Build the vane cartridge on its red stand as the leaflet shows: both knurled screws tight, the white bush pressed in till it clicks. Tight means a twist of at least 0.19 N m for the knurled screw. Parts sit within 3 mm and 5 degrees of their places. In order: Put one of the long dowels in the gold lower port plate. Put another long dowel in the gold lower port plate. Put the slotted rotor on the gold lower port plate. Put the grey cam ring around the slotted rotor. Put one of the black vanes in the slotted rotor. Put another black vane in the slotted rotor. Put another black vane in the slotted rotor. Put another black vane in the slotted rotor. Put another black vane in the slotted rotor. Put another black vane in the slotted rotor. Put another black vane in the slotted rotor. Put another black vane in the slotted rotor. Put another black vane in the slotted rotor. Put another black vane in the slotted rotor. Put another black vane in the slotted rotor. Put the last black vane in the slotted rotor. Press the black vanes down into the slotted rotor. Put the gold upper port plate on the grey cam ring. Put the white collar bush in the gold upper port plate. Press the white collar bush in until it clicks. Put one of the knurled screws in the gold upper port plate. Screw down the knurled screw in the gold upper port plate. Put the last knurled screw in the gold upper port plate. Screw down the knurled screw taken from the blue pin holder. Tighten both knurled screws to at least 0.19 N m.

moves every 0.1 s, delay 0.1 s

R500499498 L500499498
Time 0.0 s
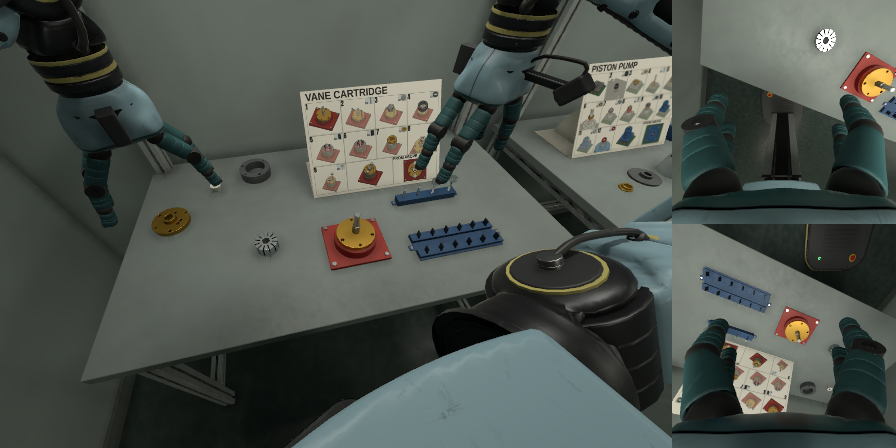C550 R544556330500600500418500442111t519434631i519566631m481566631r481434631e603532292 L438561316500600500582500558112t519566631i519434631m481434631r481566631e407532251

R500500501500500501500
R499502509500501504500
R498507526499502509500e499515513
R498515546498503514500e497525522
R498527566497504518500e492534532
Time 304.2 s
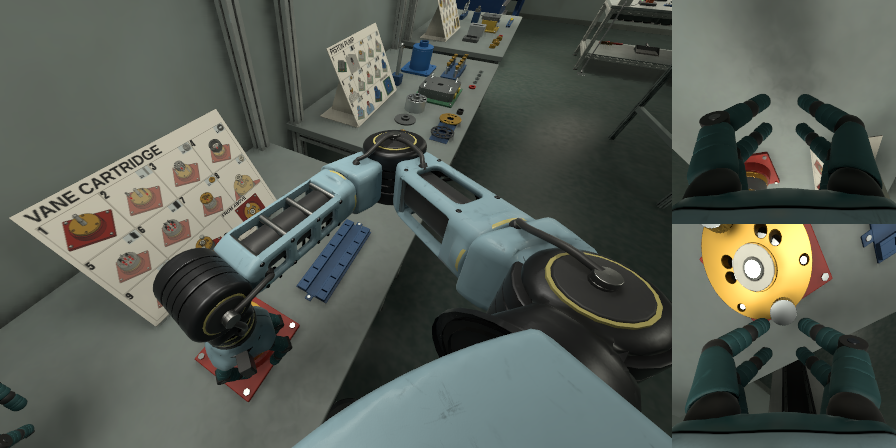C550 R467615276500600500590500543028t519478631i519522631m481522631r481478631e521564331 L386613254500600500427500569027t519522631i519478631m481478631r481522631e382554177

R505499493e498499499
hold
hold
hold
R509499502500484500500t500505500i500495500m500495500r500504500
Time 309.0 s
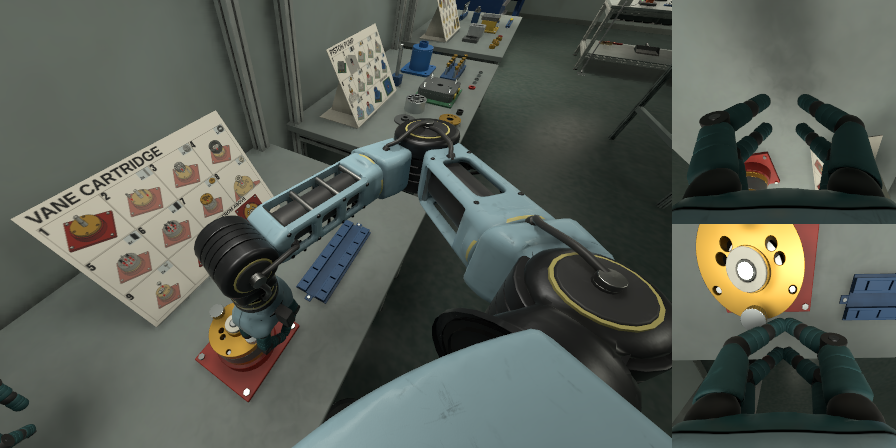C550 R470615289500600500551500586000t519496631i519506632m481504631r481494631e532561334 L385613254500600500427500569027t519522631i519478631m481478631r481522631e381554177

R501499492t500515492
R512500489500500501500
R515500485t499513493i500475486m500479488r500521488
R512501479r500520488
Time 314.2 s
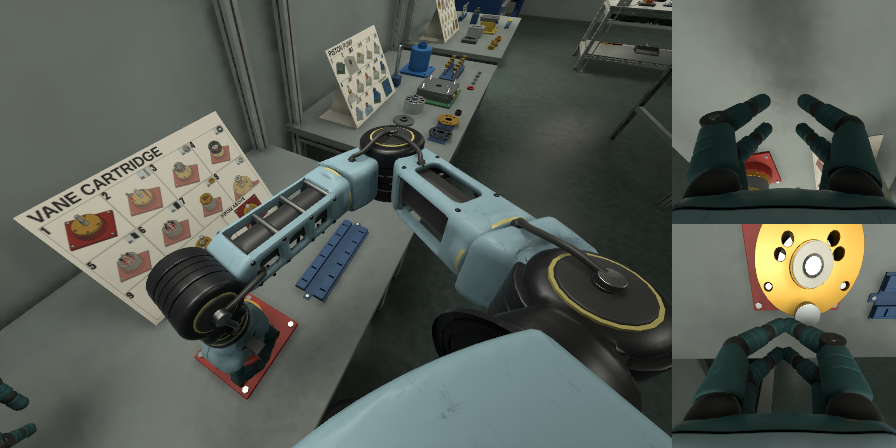C550 R463615279500600500551500586000t519495630i519505632m481504631r481494631e518562332 L385613254500600500427500569027t519522631i519478631m481478631r481522631e380554179

R506503493i500476485
R532501484
R548499502i500474484
R551500531
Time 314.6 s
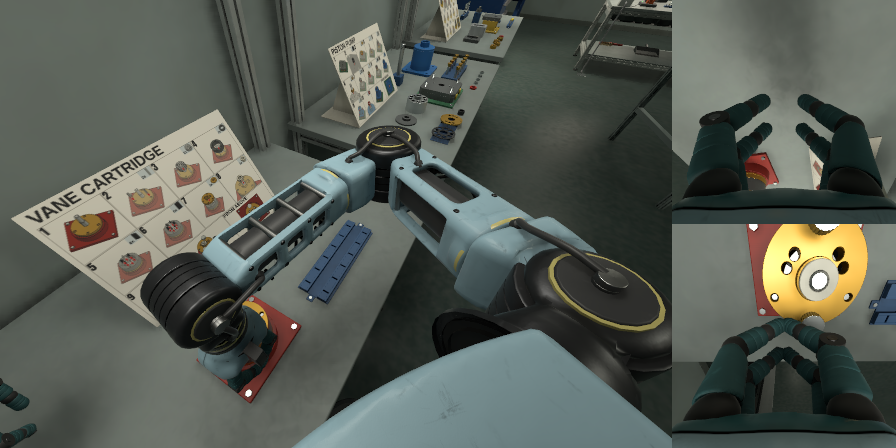C550 R466615275500600500551500586000t519496630i519505632m481504631r481494631e519562330 L386614254500600500427500569027t519522631i519478631m481478631r481522631e383554177

R535500539
R518500526
R505500509
hold
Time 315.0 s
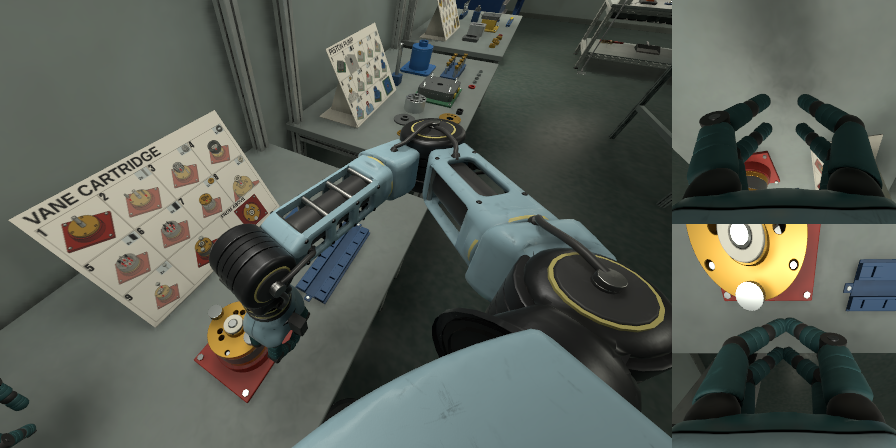C550 R476615285499600500551501586000t519497630i519506632m481504631r481494631e534561334 L385613253500600500427500569027t519522631i519478631m481478631r481522631e381554177

hold
hold
hold
hold
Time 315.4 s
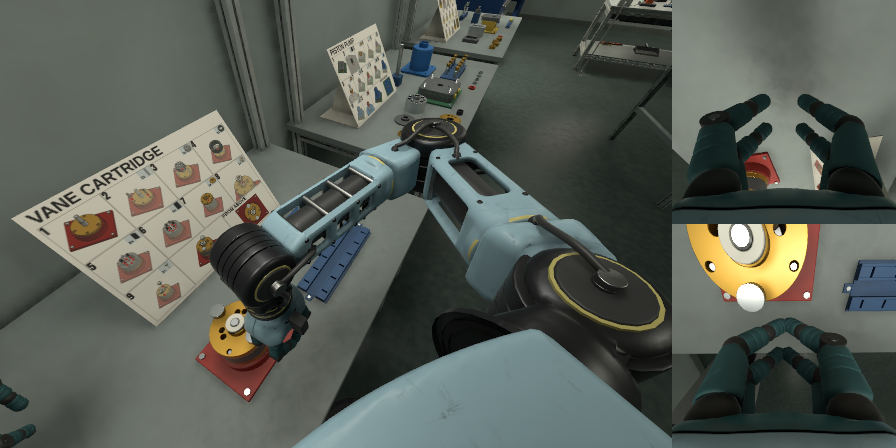C550 R476615286500600500551500586000t519497630i519506632m481504631r481494631e535561335 L386613254500600500427500569027t519522631i519478631m481478631r481522631e382554177

R502501501
hold
hold
hold
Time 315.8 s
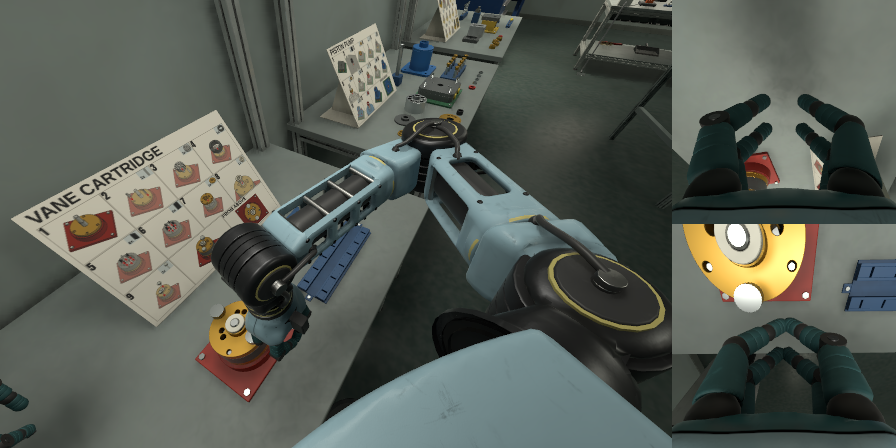C550 R476616286500600500551500586000t519497630i519506632m481504631r481494631e535561334 L386613254500600500427500569027t519522631i519478631m481478631r481522631e382554177

R482500509
R467500516
R468499512
R483499500
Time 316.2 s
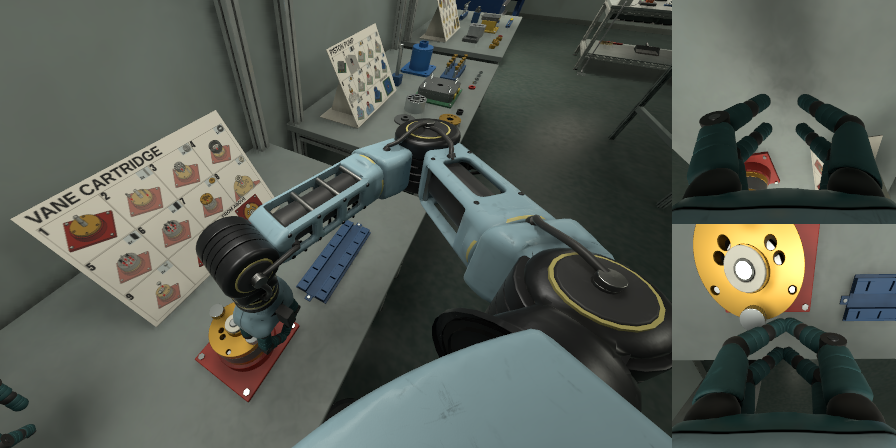C550 R470616289500600500551500586000t519497630i519506632m481504631r481494631e532561334 L386613254500600500427500569027t519522631i519478631m481478631r481522631e381554177

R501499492
R512500490
R515500486
R511500481
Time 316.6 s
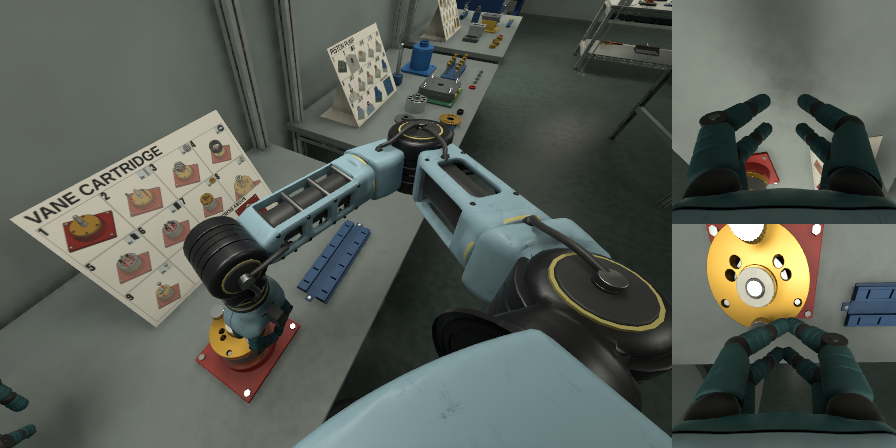C550 R469616287500600500551500586000t519499629i519508633m481504631r481494631e530561333 L386613253500600500427500569027t519522631i519478631m481478631r481522631e382554176

R501501475
R491501473
R483501476
R478502484t501508496
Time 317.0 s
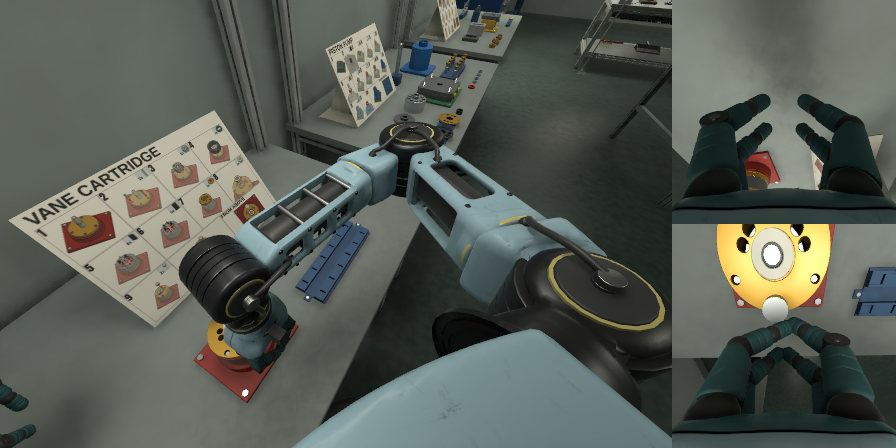C550 R469615281500600500551500586000t518502628i519510633m481504631r481494631e525562333 L385613253500600500427500569027t519522631i519478631m481478631r481522631e380554177

R478501497t501510495
R477501507
R475501510t500511494m500478487
R476501508i500474485m500479488r500521488
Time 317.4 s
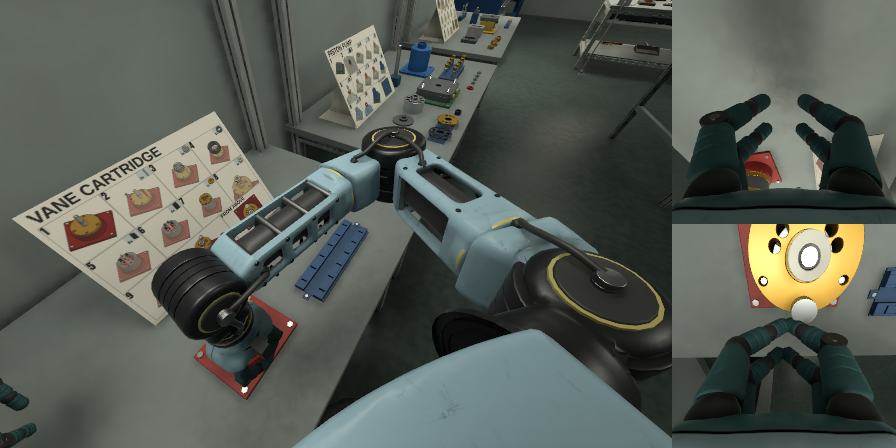C550 R464616278501600500551500586000t519497630i519506632m481504631r481494631e518563333 L385613254499600500427499569027t519522631i519478631m481478631r481522631e379554180

R499503498t500516491i500476484m500478486r500522486
R528502488t500516492i500475484r500522487
R548499505
R551500532
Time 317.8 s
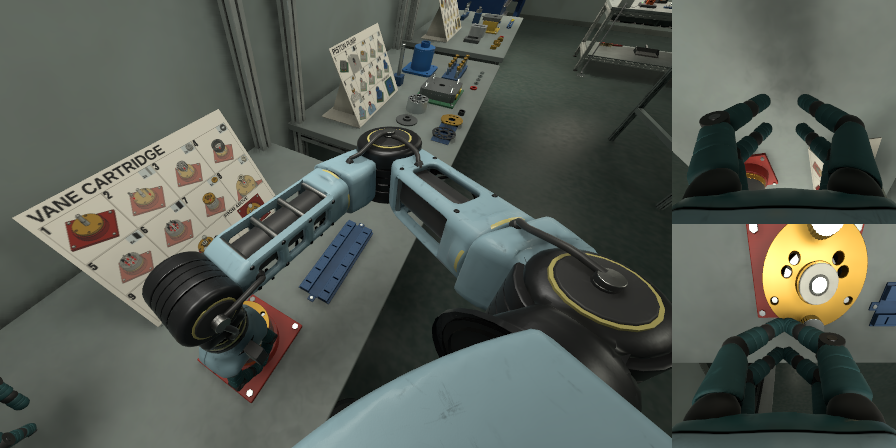C550 R467616275500600500550500586000t519495630i519505632m481504631r481494631e520562330 L386614254501600500427501569027t519522631i519478631m481478631r481522631e384554177

R520501549
R485502543
R472501520
R482500500
